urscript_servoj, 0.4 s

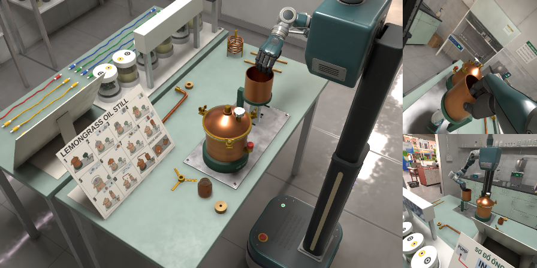R joints -10 44 -6 119 94 -77 -78, 314 -124 242, 5 33 -94, -13 94 33, 1, tips 15 37 124, 21 54 126, 4 51 123, -13 52 122, -27 62 109. Torso joints 895. Base. Camera -194 1091 1250, 39 -57 -73, -83 -56 -1
servoj([-0.1819, 0.7604, -0.1028, 2.0760, 1.6419, -1.3462, -1.3598])
rq_move(252)
set_thumb([0.015, 0.037, 0.124])
set_index([0.021, 0.054, 0.126])
set_middle([0.004, 0.051, 0.123])
set_ring([-0.013, 0.052, 0.122])
set_little([-0.027, 0.062, 0.109])
set_torso([0.895])
set_base([0.000, 0.000, 0.0000])

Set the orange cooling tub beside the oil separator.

servoj([-0.1814, 0.7593, -0.1022, 2.0720, 1.6457, -1.3470, -1.3647])
rq_move(237)
set_thumb([0.016, 0.034, 0.124])
set_index([0.021, 0.057, 0.125])
set_middle([0.004, 0.055, 0.123])
set_ring([-0.013, 0.056, 0.122])
set_little([-0.027, 0.066, 0.109])
